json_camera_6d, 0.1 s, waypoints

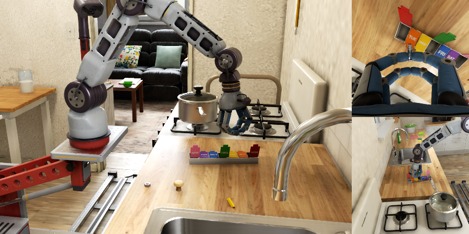R 201 57 1228, 13 96 25, -87 22 -43, 2, tips 18 -9 130, 18 9 131, -18 5 132, -18 -6 132. Base. Camera 1417, 0 -95 -30
{"arm": {"position": [0.201, 0.057, 1.228], "rotation": [0.469, 0.162, -0.868, -0.874, 0.225, -0.430], "gripper": 0.002, "thumb": [0.018, -0.009, 0.130], "index": [0.018, 0.009, 0.131], "middle": [-0.018, 0.005, 0.132], "ring": [-0.018, -0.006, 0.132]}, "base": [0.000, 0.000, 0.000]}

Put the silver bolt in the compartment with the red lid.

{"arm": {"position": [0.244, 0.078, 1.217], "rotation": [0.113, 0.281, -0.953, -0.993, 0.051, -0.103], "gripper": 0.000, "thumb": [0.018, -0.007, 0.129], "index": [0.018, 0.004, 0.128], "middle": [-0.018, -0.002, 0.127], "ring": [-0.018, 0.002, 0.127]}, "base": [0.000, 0.000, 0.000]}
